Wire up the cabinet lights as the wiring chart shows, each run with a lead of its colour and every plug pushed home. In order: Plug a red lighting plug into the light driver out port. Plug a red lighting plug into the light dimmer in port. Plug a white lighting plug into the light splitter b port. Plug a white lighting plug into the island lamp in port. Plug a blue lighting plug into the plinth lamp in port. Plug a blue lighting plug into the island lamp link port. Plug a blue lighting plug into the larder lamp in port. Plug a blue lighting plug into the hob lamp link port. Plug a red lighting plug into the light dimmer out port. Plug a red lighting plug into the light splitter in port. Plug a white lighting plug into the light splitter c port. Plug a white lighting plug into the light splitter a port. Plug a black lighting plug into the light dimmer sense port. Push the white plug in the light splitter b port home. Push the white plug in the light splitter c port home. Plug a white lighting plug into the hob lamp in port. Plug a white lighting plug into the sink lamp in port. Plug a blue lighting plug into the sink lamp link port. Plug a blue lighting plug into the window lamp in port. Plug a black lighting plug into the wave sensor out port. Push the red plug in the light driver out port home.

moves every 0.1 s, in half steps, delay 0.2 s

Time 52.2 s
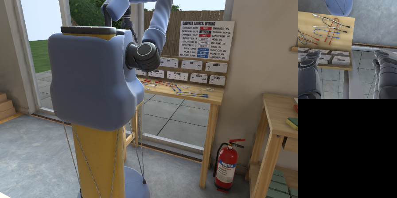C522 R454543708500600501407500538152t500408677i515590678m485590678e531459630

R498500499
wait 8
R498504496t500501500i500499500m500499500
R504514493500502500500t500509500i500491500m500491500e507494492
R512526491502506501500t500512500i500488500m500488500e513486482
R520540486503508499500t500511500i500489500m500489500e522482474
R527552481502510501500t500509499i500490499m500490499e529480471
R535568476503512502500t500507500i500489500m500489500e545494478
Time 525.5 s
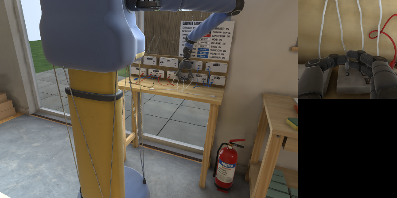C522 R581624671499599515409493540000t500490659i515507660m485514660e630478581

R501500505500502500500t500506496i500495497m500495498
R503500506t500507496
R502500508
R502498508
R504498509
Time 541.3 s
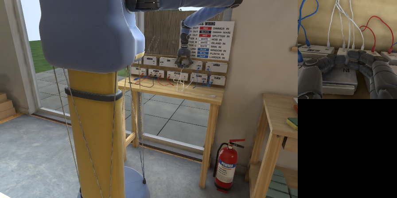C522 R579596676505599512408500538003t500485659i515509661m485512660e628468583

Rt500509495i500492495m500493497
hold
hold
R498500499t500510494i500491494m500492496
hold
hold
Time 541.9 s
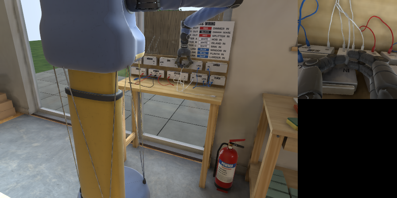C522 R579596676505599511408500538003t500485659i515509661m485512660e629468583

Rt500511493i500489494m500491495
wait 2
Rt500513492i500488493m500490494
hold
Rt500511493i500489494m500490495
Rt500505497i500495497m500496498
Rt500499500i500501500m500501500
Rt500498500i500502500m500502500
Rt500496500i500504500m500503500
Rt500496500i500504500m500504500
Rt500498500
hold
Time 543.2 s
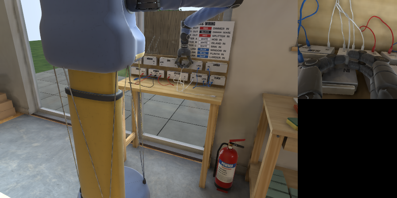C522 R579596675505599511408500538009t500482659i515512661m485514660e629468583

Rm500503501
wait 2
Rm500502501
hold
R495498497500502500500
R493496496
R491496495500502500500
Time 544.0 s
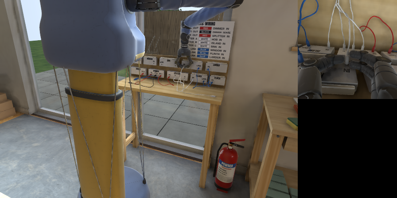C522 R579596675505599512408500539012t500481659i515514661m485517660e629468583

R491498495t500501500i500503500m500499500
R493498496i500503499
hold
Ri500501499
hold
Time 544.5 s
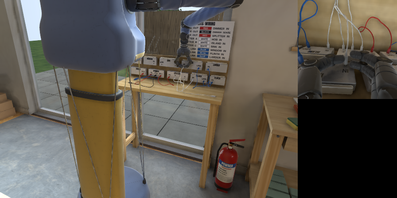C522 R577595675505599512408500540012t500482659i515516660m485517660e629468583

Rt500503500i500497500m500497500
R497500498t500505500i500495500m500495500
R496502495498498499500t500501500i500495500m500495500
Rt500499500i500495500m500495500
Ri500495500m500495500
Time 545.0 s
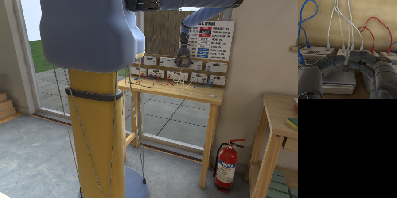C522 R577596674505599511408500539005t500484659i515512660m485512660e629468583

Rt500501499i500499499m500499499
Rt500507497i500497498m500496498
Rt500512493i500493495m500492494
Rt500517490i500489493m500487492
R496498502i500490494m500486491
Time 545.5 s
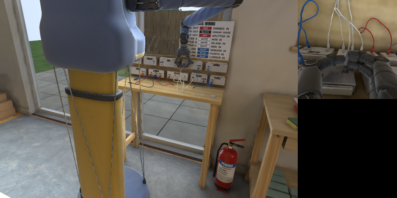C522 R577596674505599511408500539001t500485659i515506657m485512661e628468583

R499498506502502501500t500516491i500493497m500483490
R499498509m500480488
R500500507t500511494i500495499m500484491
R500502504t500510494i500493498m500492496
R497500498t500511494m500492496
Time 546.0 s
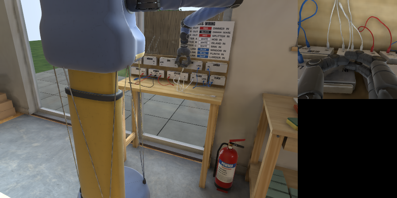C522 R578595676504599511408500540000t500493655i515502655m485502656e628468584

Ri500492498
Ri500492497m500491495
R498500499t500510494i500493498m500492496
Rt500509495i500495498m500494496
Rt500508496i500496499m500495497
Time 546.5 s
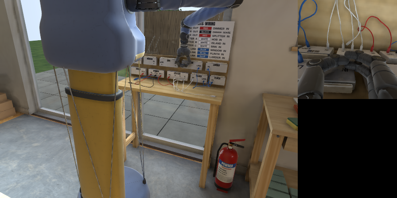C522 R578595676504599511408500540000t500493656i515502656m485503658e628468584

Rt500507496i500497499m500496497
hold
Rt500506496i500497499m500496497
Rt500507496i500496499m500495497
hold
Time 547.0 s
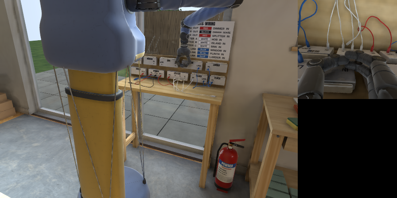C522 R578595676504599511408500540000t500493657i515503657m485503659e628468584

hold
Rt500506496i500497499m500496497
Rt500505497m500496498
hold
Rm500496497
Ri500498500
hold
Ri500497499
Ri500497499
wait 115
R497500498
R493500491t500504497i500499500m500498498
R490500482t500498499i500505501m500504499
R484500472t500492501i500511503m500510501
R479502464t500490502i500512503m500511501
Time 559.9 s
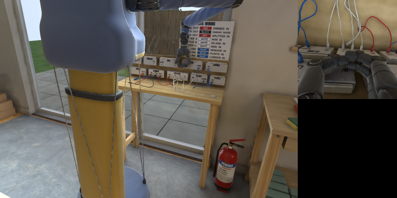C522 R577595675504599511408500540000t500493657i515503657m485504659e629468583

R476508462500504500500t500492502
R471516467502512501500
R466526475505524503500e502518497
R462534485507534504500e499522506
R457542491509544505500
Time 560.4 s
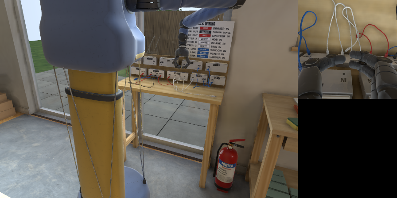C522 R570599666505599513412498548009t500483659i515515660m485515660e630471580

R455548494509548505500
R463548497510544503500
R470544499508534502500
R480546502504518500500e492528518
R488548505503506499500e494524515
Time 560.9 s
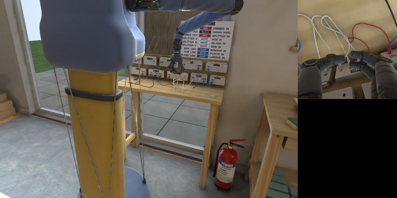C522 R561610665507598518437490577010t500483659i515516660m485516660e628481585

R495542504
R498530503
R499518502
R497512501
hold
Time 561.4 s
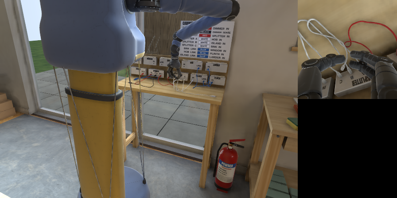C522 R560620666508598519439490579010t500483659i515516660m485516660e626486588

hold
hold
R500502500
R503504502
R505508503499500502500
R505508503
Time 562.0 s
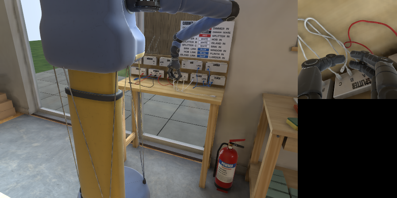C522 R561621667508598519439490579010t500483659i515516660m485516660e626487588

R502508504
R501508505
R501510505
R502508504
R501506503
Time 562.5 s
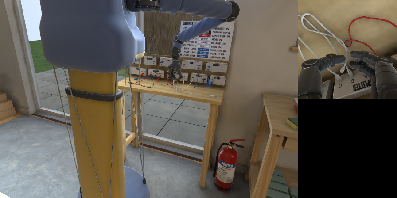C522 R562624668507598518439490579010t500483659i515516660m485516660e626488588

R500504500
hold
R498502499
hold
hold
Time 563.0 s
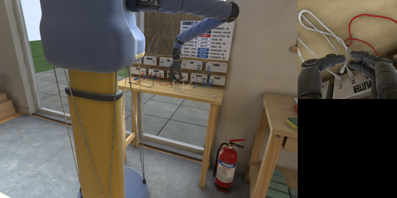C522 R563624669507598518439490579010t500483659i515516660m485516660e626489588

Rt500506500i500495500m500495500
hold
Rt500506500i500495500m500495500
Rt500504500i500494500m500495500
Rt500504500i500495500m500495500
Rt500504500i500494500m500495500
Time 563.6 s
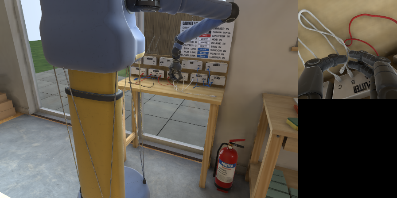C522 R563624669507598518439490579000t500489659i515511660m485511660e626489588

Rt500505499i500494499m500494499
Rt500501499i500497499m500497499
Rt500503497i500496497m500497498
Rt500505496i500495496m500496497
Ri500495497
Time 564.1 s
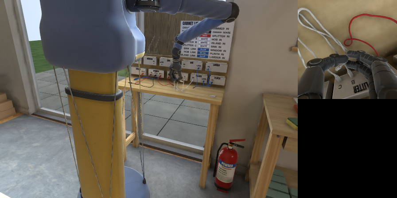C522 R563624669507598518439490579000t500491660i515507662m485507661e626489588

hold
hold
hold
hold
R497492498
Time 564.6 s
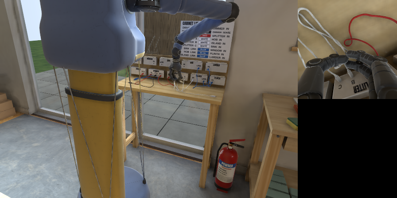C522 R563624669507598518439490579000t500491659i515507661m485506660e626489588

R495482497
R493470496t500506496m500496498
R491460495e504472498
R484450491
R474446485498496499500t500506497
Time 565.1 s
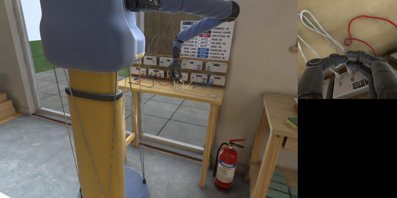C522 R562620668507598519439489579000t500491659i515507661m485506660e627485587

R463456476497486498500
R454470468496474500500
R444482460493468500500e495482513
R438488456493468500500
R433494456491468499500
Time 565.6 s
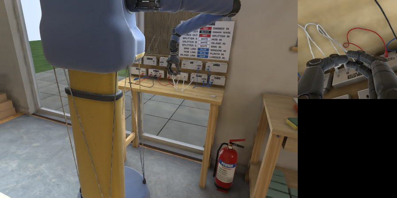C522 R553609662505598518429491570000t500491660i515507661m485506660e627479588

R434500454491466499500
R436508455491466499500
R434516454491464499500e482508538
R437524458492464498500e473514547
R441532463495466497500e473518547
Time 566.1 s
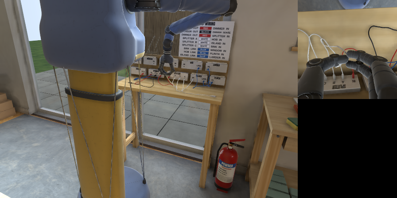C522 R536609650501599511411496546000t500491660i515507661m485506660e622480597

R449538465494470499500e472528539
R457536470494476499500e476530532
R468526479497482498500e480522526
R478518487498488499500e488512516
R488510493
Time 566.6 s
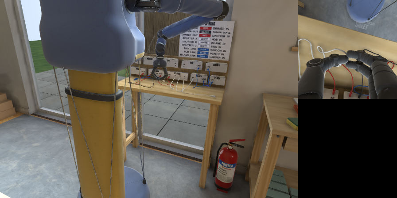C522 R523617641501600506402500520000t500491660i515507661m485506660e615486608

hold
R497500498
hold
hold
R498500499
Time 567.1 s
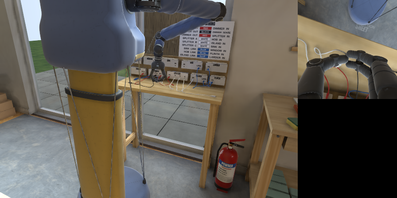C522 R521619640501600506401500516000t500491660i515507661m485506660e614487609

R498502499
R497510498
R496522500500498500500
R494536499
R494544499
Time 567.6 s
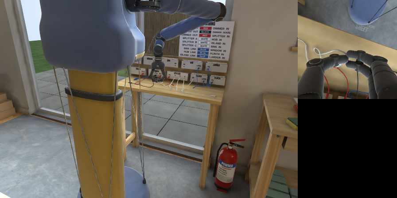C522 R521621640501600505401500516000t500491660i515507661m485506660e614489609

R492546498
R494540499
R494530499e491516504
R497518498
hold
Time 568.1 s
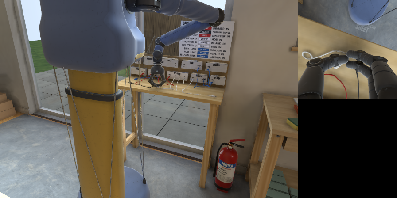C522 R520631640501600505401500516000t500491660i515507661m485506660e612497610

R498504496500500500500
hold
hold
R498500499
Rm500497498
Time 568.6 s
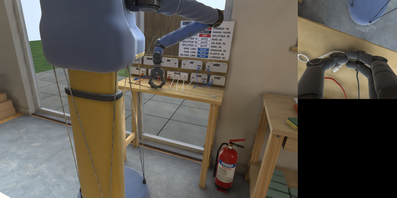C522 R520632640501600505401500515000t500491660i515507661m485506660e612497610

Rt500499498i500502498m500503499
Rt500488499i500512499m500513500
Rt500482499i500518499m500518500
Ri500517501m500516501
hold
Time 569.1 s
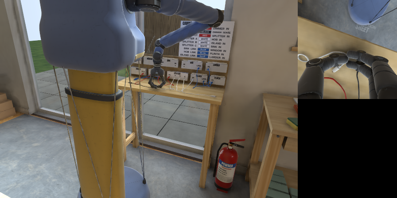C522 R520632640501600505401500515004t500486658i515512660m485513660e612497610

Ri500504500m500504500
hold
hold
hold
hold
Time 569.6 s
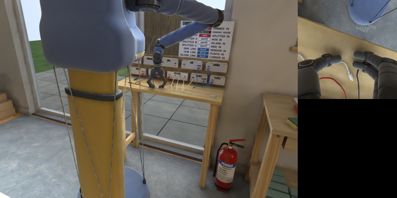C522 R520632640501600505401500516030t500473658i515525660m485525660e612497610

hold
hold
R497496501
R497490501
R499482502
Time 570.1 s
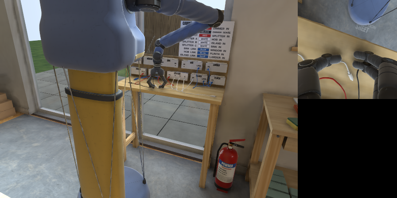C522 R520632640501600505401500516030t500473658i515525660m485525660e612497610

R503476506
R505470512
R504472514
R499484509
hold
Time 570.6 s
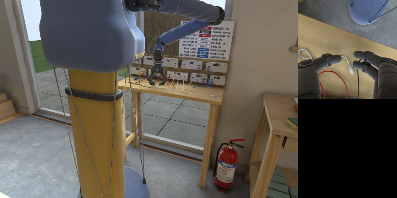C522 R521625643501600505401500516030t500473658i515525660m485525660e613492610

hold
R498500499t500503500i500499500m500499500
R498492499501494498500
R497484501501488498500t500504499i500498499m500498499
R498484508503482499500t500499500i500500501m500499500
R498492515503478499500t500501500i500499500m500499500
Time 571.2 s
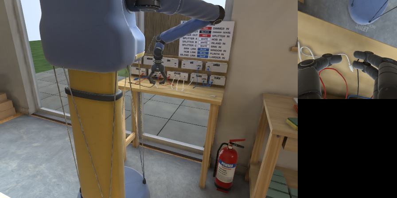C522 R521624643501600506401500513027t500476658i515525660m485525660e613490610

R497508528503472499500t500502499i500498499m500498499e499494506
R496524539504470500500t500504499i500497499m500497499e493506508
R497530537503472502500t500502500i500497500m500497500e496510502
R497528528503476502500t500499501i500500501m500500501
R498524520504480500500t500501500i500499500m500499500
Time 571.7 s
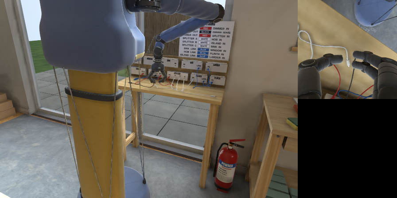C522 R521626651499600508401500487021t500479657i515522659m485522659e612490612

R497518512503486499500t500499500m500500501
R498510508502492501500t500501499i500498499m500498499
R497504505t500500501i500499500m500499500
R497502501t500502500i500498500m500498500
Rt500500501i500500501m500500501
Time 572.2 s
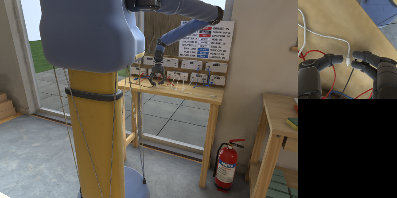C522 R521630655498600510403500476020t500478658i515521659m485521659e611493612

hold
hold
hold
R497502494501498498500t500499500
R496502491501496498500
R494504490
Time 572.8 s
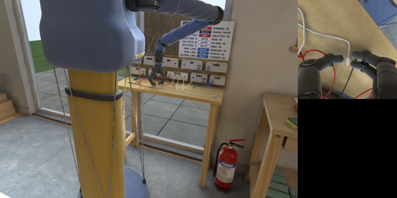C522 R521630654498599510403500475019t500479658i515521660m485520660e611493612

R496506495500498500500
R496508502
R496510507
R494510506
R495510504
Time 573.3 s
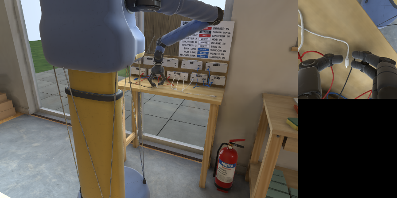C522 R520632654498599510404500473020t500478658i515521660m485520660e611494612

R496508507
R496508507
R495508504
R496506502
R496504502
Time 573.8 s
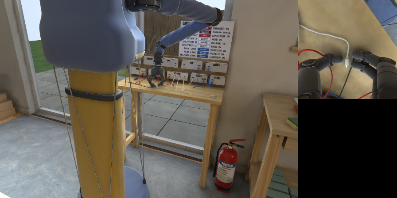C522 R519634656498599510404500473020t500478658i515520660m485520660e610496613

R498506503
R498500499
hold
hold
hold
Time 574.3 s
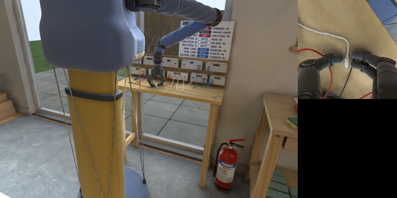C522 R519634656498599510404500473020t500478658i515520660m485520660e610496613

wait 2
Rt500502500i500498500m500498500
Rt500505500i500495500m500495500
hold
Rt500504500i500495500m500495500
Rt500503500i500495500m500495500
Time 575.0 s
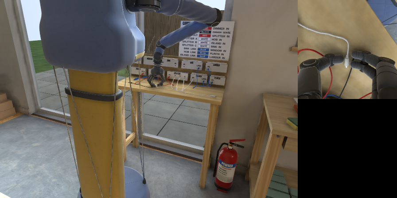C522 R519634656498599510404500473013t500482658i515517660m485517660e610496613

Rt500503500i500495500m500495500
Rt500503500i500495500m500495500
Rt500504500i500495500m500495500
R498502499t500499500i500495500m500500499
Ri500495500
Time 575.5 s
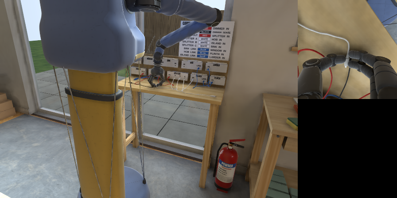C522 R519634656498599510404500473004t500485659i515511660m485512661e610496613

R498504499t500502499i500498499m500497499
Rt500505498i500498498m500496499
hold
hold
hold
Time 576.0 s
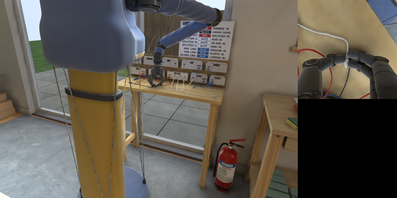C522 R519634656498599510404500473003t500485659i515509660m485511660e610496613

hold
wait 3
R498502499
R499496497
R499488497
R500476496m500496498
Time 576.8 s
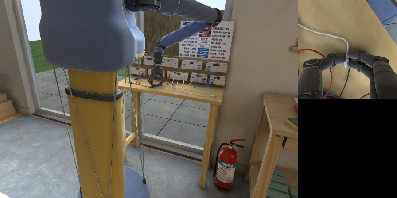C522 R520633656498599510404500473003t500485659i515509660m485512661e610496613

R501470494t500504498m500495498
R501472494t500505497i500497498
R500478493
R500486496t500506497i500496498m500494497
hold
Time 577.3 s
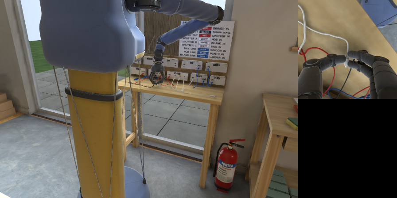C522 R520627655498599510404500473003t500485659i515509660m485511661e612492611

Rt500507496i500495497
Rm500493496
hold
R497494498t500508495i500494497m500492496
R498484499
R501472498t500509495m500491496
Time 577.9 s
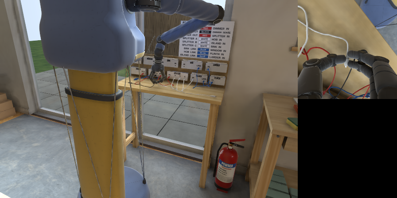C522 R521625654498599510404500473002t500485659i515509660m485511661e612491611

R508462495500502500500t500510494i500493496m500491495e511466490
R526454492500508500500
R544448489500516500500
R564446482500522500500t500511493i500492495m500489494
R578444481500526500500
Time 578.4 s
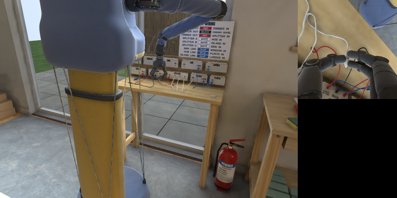C522 R528613652498599511402500482002t500485659i515509660m485511661e617483605

R588444485501528498500t500512493i500491495e548452415
R591448491501528498500e543456416
R594450502498528499500t500513492i500491495m500488493
R595456507498530499500
R588468520500528500500t500514491i500490494m500487493e522474439
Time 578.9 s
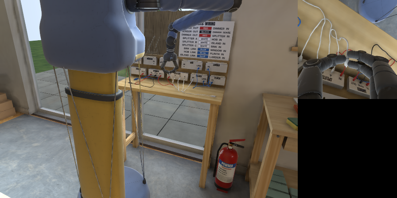C522 R550600650500599512400500505002t500486659i515508660m485511661e629472582

R580480533501526498500
R566496550499526497500
R551508560499524497500t500515490i500489493m500486492
R537508559501518498500
R526500550501514498500e490496524
